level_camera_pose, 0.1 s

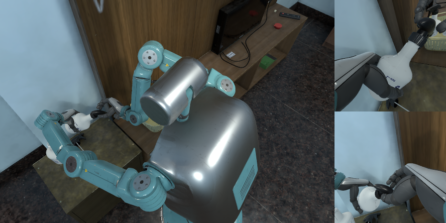R -309 961 672, -83 54 -10, -23 -18 96, 30, tips 15 25 124, 21 70 125, 4 69 125. L -432 1056 656, 31 95 -5, 6 -7 -100, 61, tips 16 -7 124, 21 -83 125, 4 -83 125. Base. Camera 1225, 1 82 58, 100 -1 0
R423740418417554490477482596030t500500500i500500500m500500500 L392764414531595495506493400061t500500500i500500500m500500500 B500500500

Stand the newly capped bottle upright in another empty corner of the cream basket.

R421741418416554490477483596023t500503500i500496500m500495500 L392764414531595495506493400046t502463494i500525496m500515497
